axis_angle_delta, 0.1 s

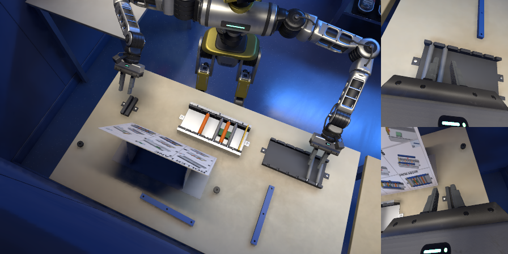R 403 -403 1002, 70 -13 -70, -18 -98 0, 30. L 526 434 906, 69 -14 -71, -20 -98 0, 29. Base. Camera 927 -18 1979, -39 -7 -92, -21 98 1

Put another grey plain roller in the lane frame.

right position: 0.0 0.0 0.0
left position: 0.6 -0.2 -2.0; rotation: 0.49 0.42 0.77 0.2
base: 0.0 0.0 0.0
